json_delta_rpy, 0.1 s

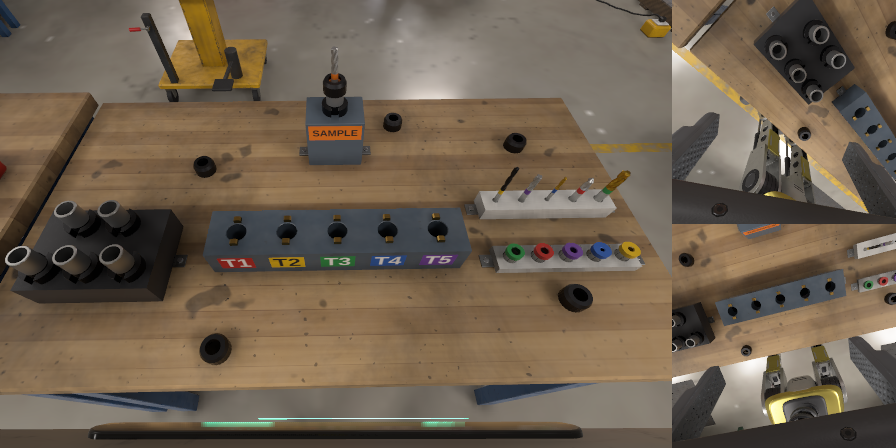R 403 -18 517, 0 0 -100, 0 -100 0, 110. L 288 441 344, 1 -21 -98, 60 -78 17, 110. Base. Head 0 57. Camera 110 0 518, 54 0 -84, 0 -100 0

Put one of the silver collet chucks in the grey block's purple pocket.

{"left": {"position": {"x": 10.1, "y": -9.0, "z": -10.0}, "rotation": {"roll": 1.1, "pitch": 0.4, "yaw": -0.9}}}
